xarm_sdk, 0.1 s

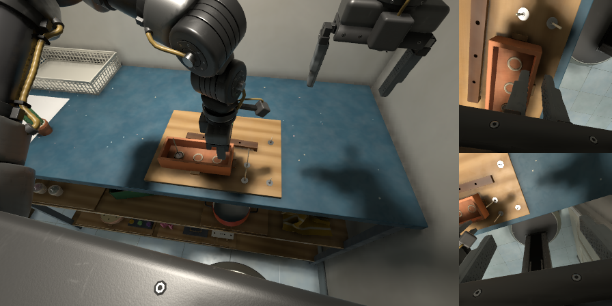R 457 -115 329, 0 0 -100, 0 -100 0, 110. L 414 100 127, 0 0 -100, -100 -9 0, 18. Camera 121 16 540, 57 13 -81, 22 -98 0
right.set_servo_cartesian([456.7, -115.2, 329.0, 179.9, 0.0, 0.0])
right.set_gripper_position(850)
left.set_servo_cartesian([413.7, 100.3, 126.7, -180.0, 0.0, -84.8])
left.set_gripper_position(141)

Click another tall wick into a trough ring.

right.set_servo_cartesian([456.5, -115.5, 328.8, 180.0, 0.0, 0.0])
left.set_servo_cartesian([405.8, 50.3, 112.8, -180.0, -0.2, -84.8])
